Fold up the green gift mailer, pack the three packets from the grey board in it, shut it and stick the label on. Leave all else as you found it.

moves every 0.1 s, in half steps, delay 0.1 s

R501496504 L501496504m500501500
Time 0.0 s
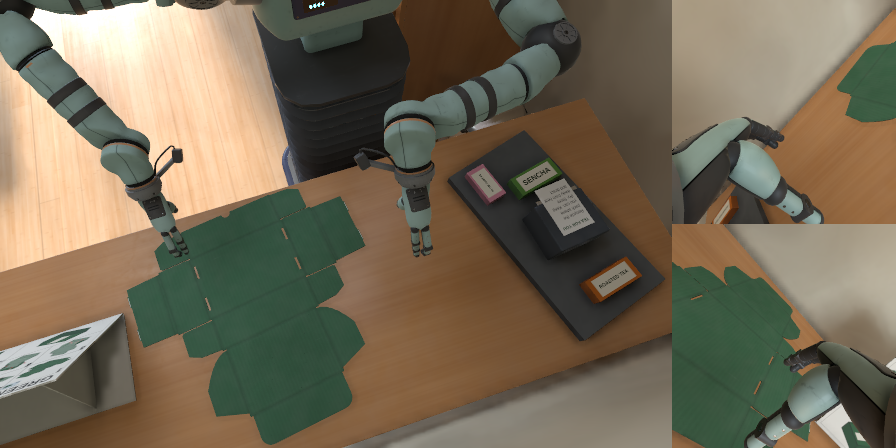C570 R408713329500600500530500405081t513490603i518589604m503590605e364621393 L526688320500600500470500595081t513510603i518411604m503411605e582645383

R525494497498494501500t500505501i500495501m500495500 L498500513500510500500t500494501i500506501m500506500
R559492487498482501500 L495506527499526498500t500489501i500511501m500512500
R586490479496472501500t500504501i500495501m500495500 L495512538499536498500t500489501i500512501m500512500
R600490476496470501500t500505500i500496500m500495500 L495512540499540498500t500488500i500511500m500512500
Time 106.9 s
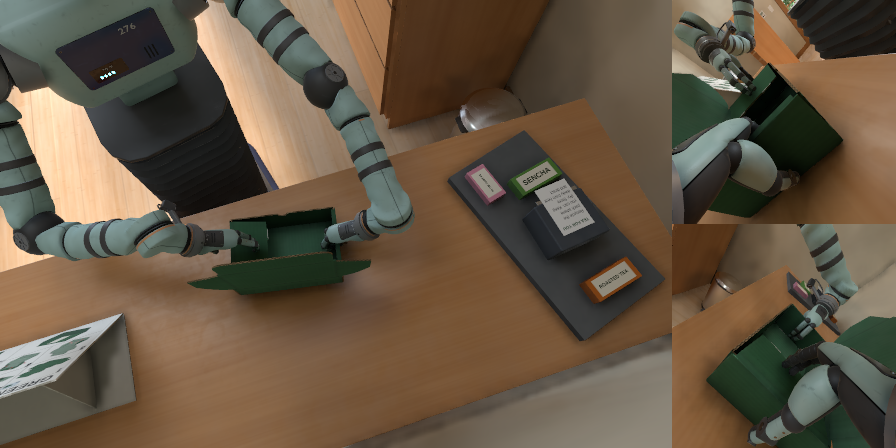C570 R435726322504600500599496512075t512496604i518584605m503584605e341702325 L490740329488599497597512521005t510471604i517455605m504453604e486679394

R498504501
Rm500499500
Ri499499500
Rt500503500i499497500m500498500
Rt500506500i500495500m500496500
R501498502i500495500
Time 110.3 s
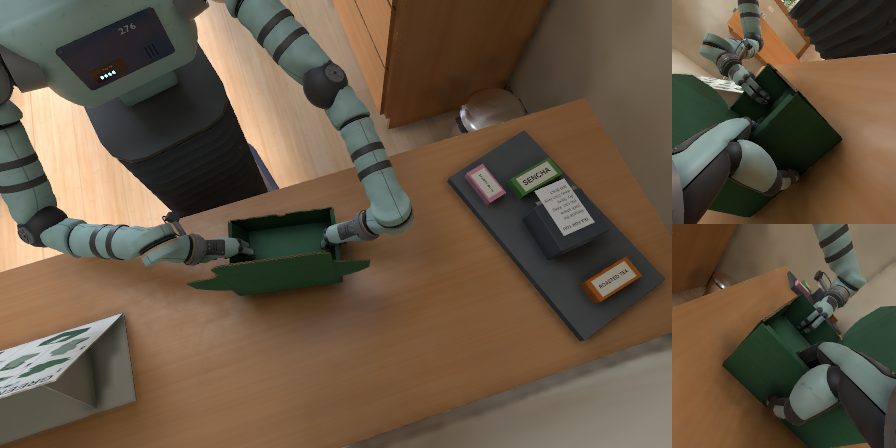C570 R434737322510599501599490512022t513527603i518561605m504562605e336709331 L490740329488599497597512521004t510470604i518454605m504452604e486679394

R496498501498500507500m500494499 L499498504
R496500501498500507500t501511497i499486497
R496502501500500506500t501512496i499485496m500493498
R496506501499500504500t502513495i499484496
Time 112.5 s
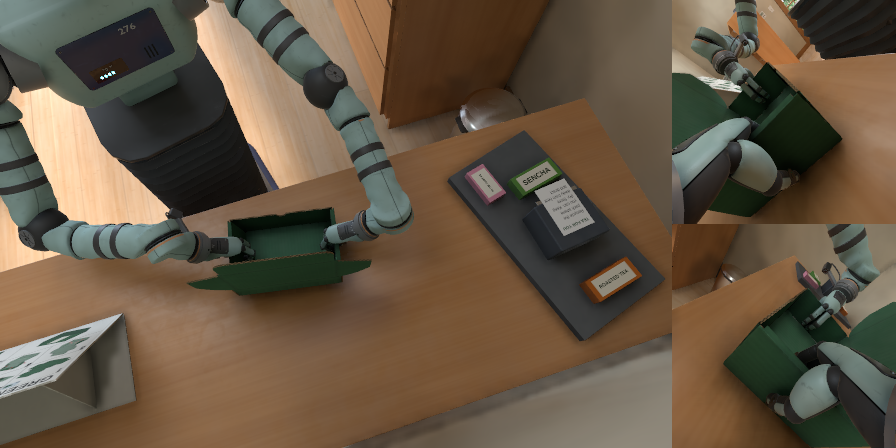C570 R434736322500600500599500512016t514529603i519557605m503558604e340706328 L490740329488599497597513521004t510470604i519454605m503452604e486679394

hold
hold
hold
hold
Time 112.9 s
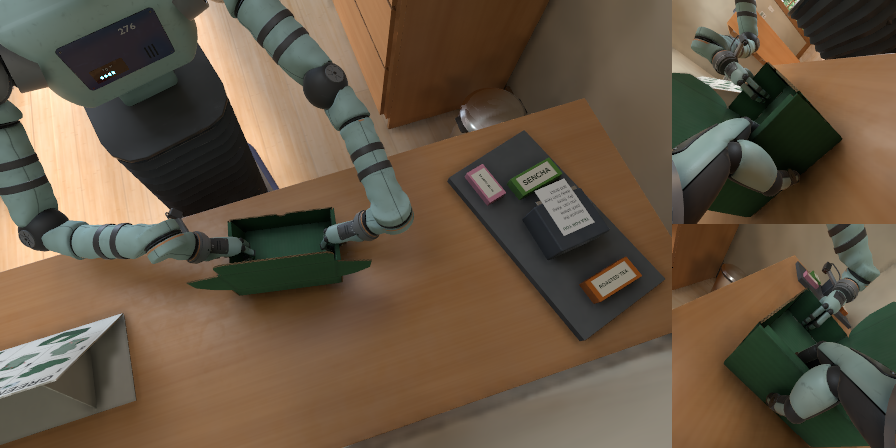C570 R434736322500600500599500512015t514529603i519556605m503557604e340706328 L490740329488599497597512521004t510470604i519454605m503452604e486679394

hold
hold
hold
hold
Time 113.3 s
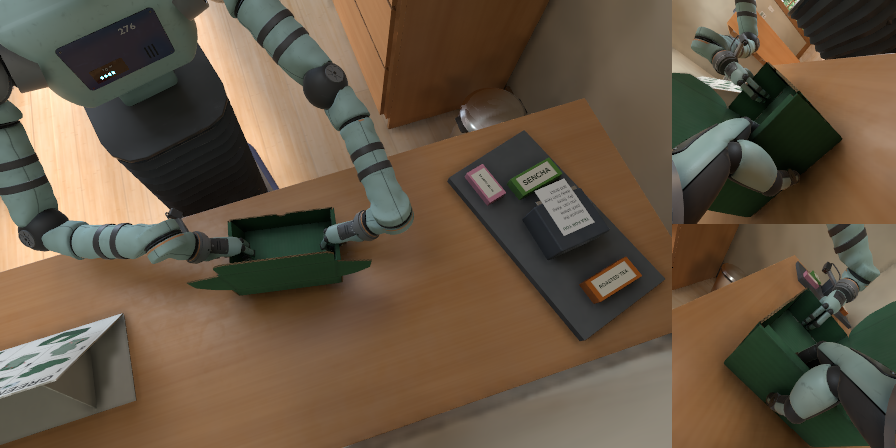C570 R434736322500600500599500512014t514529603i519556605m503557603e340706328 L490740329488599497597512521004t510470604i519454605m503452604e486679394

hold
R496506499490498491500t501518492i498486495m501496499
R494514500482498481500t501515494i498487496m501497500
R494510502476498481500t501513495i499488497m501498500
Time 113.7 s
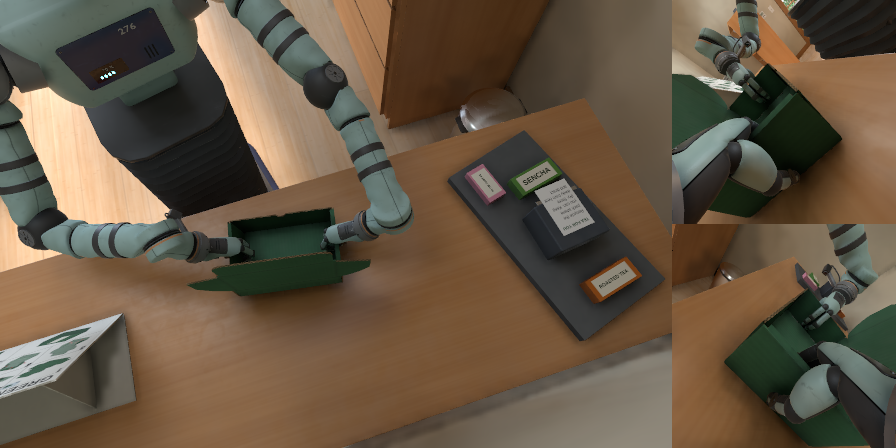C570 R434737321505600495599495513014t513530602i518555604m504557604e339707329 L490740329488599497597513521005t510470604i519454605m503452604e486679394

R495510504470498488500t502512496i500489497
R497514503469498492500t502510496i500489497
R497516503473500495500
R499520503480500499500t501509497i499489497
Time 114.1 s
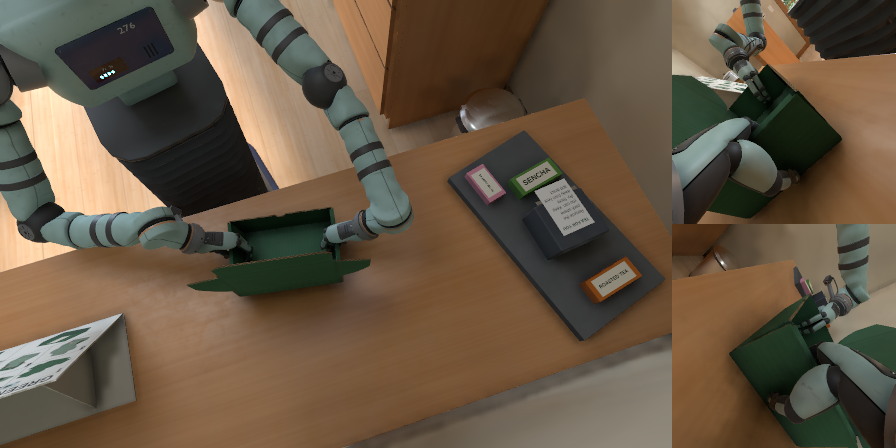C570 R433738321516596476598488516014t513530602i517557605m504557604e333712334 L490740329488599497597512521005t510470604i518454605m503452604e486679394

R498522501487500500500t501508497
R497524499i500490497m499498499
R497526499
R495530498
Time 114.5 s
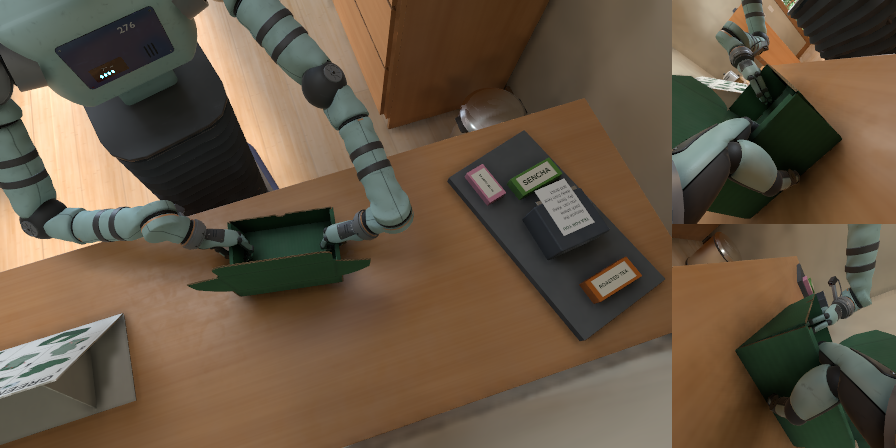C570 R434739322517594469598488516015t512529602i517556604m504557604e333714337 L490740329488599497597512521005t510470604i518454605m503452604e486679393

R495536498
hold
hold
R496524495505498502500
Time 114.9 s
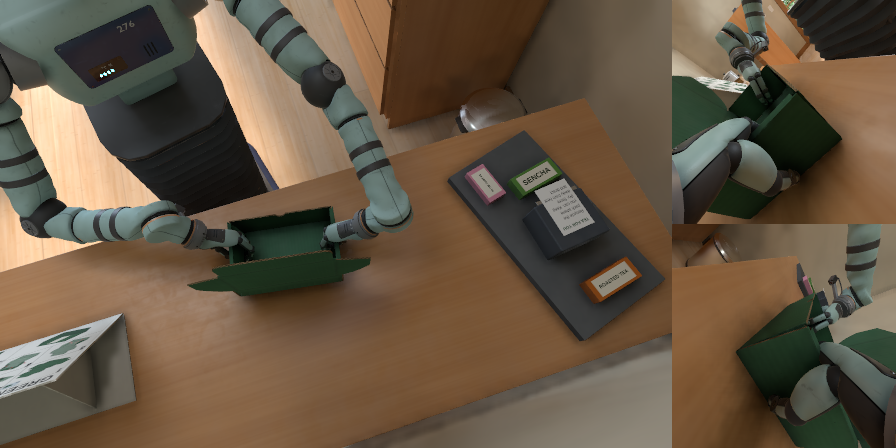C570 R434740322516594470598488516015t511528602i517556604m503557604e333713337 L490740330488599497597512521005t510470604i518454605m503453604e486679393

R495516493514498503500
R495510491520500503500e501494491
R495504491527500503500e504490488
R497502492533500503500e506486483
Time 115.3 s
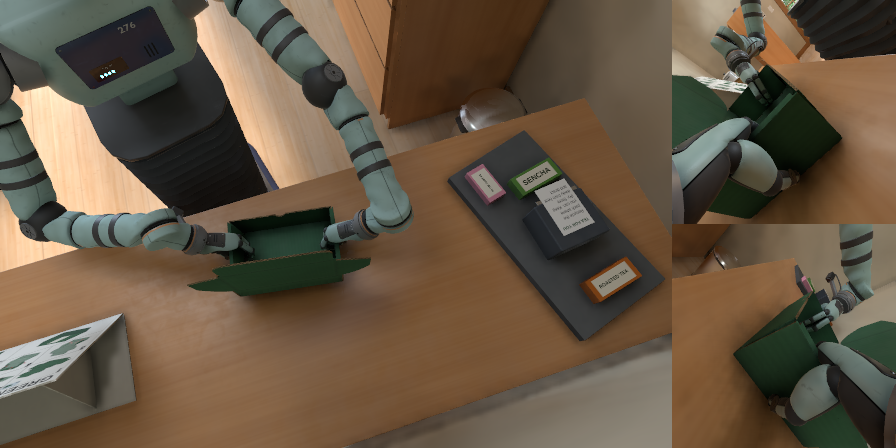C570 R434740322514597482598489514015t511529602i517557604m503557604e334712334 L490740330488599497597512521005t510470604i519454605m503453604e486679393

R497500492533500503500t502509498e508484482
R497500497522498503500
hold
hold
